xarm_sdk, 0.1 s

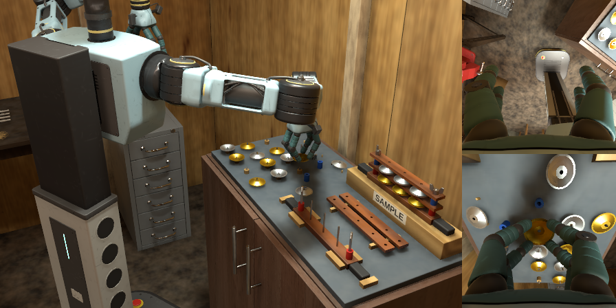R 425 -372 91, 0 0 -100, -86 50 -1, 19, tips 19 -17 131, 19 18 131, -19 18 131, -19 -18 131. L 362 172 332, 0 0 -100, 0 -100 0, 112, tips 19 66 131, 19 -66 131, -19 -66 131, -19 66 131. Base. Camera -776 -1010 831, 70 53 -48, 59 -81 -2
right.set_servo_cartesian([425.1, -371.6, 90.6, -179.6, -0.1, -120.3])
right.set_gripper_position(148)
right.move_thumb(19.1, -17.3, 131.3)
right.move_index(18.6, 18.4, 131.5)
right.move_middle(-18.6, 18.3, 130.9)
right.move_ring(-18.6, -17.7, 130.8)
left.set_servo_cartesian([362.4, 172.2, 332.1, -179.9, 0.2, 0.0])
left.set_gripper_position(850)
left.move_thumb(18.6, 66.1, 131.0)
left.move_index(18.6, -66.1, 131.0)
left.move_middle(-18.6, -66.1, 131.0)
left.move_ring(-18.6, 66.1, 131.0)
base.move(0.0, 0.0, 0.0)

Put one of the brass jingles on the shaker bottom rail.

right.set_servo_cartesian([388.2, -406.8, 124.0, -179.8, -0.1, -120.2])
right.set_gripper_position(35)
right.move_thumb(18.7, -7.2, 127.6)
right.move_index(18.6, 3.5, 125.7)
right.move_middle(-18.6, 4.6, 126.0)
right.move_ring(-18.6, -5.1, 126.2)
left.set_servo_cartesian([362.0, 172.2, 332.3, -179.9, 0.1, 0.0])
base.move(-0.2, 0.1, 0.0)
